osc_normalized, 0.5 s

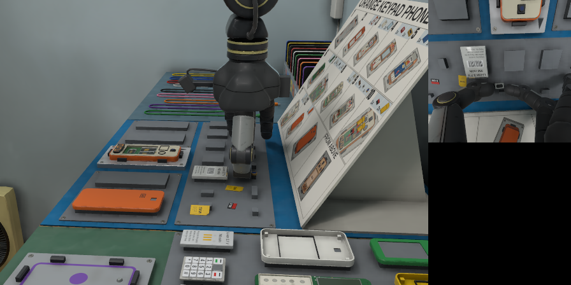R 869 -122 5, 1 3 -100, 7 100 3, 18, tips 0 -22 158, 30 125 157, 0 19 160, -30 125 157. Camera 866 -776 293, -7 93 -35, 100 7 0

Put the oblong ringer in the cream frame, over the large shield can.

[0.000, 0.000, 0.000, 0.000, 0.000, 0.000, 0.85, 0.000, 0.022, -0.003, 0.000, -0.017, 0.022, 0.000, -0.025, -0.007, 0.000, -0.015, 0.021]
